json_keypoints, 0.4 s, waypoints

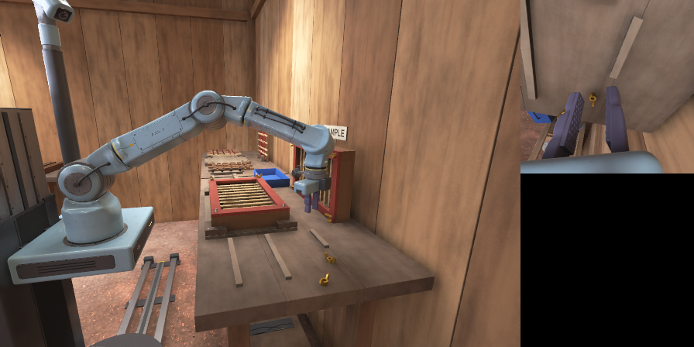R 714 -132 122, 0 0 -100, 86 51 0, 27. Base. Camera 403 -790 391, 21 95 -23, 98 -21 0
{"arm": {"points": [713.9, -132.4, 241.6, 693.9, -144.4, 121.5, 734.2, -120.4, 121.6]}, "base": [0.0, 0.0, 0.000]}

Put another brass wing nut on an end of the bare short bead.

{"arm": {"points": [726.1, -240.6, 173.9, 704.5, -249.1, 53.8, 748.4, -232.5, 53.9]}, "base": [0.0, 0.1, 0.000]}
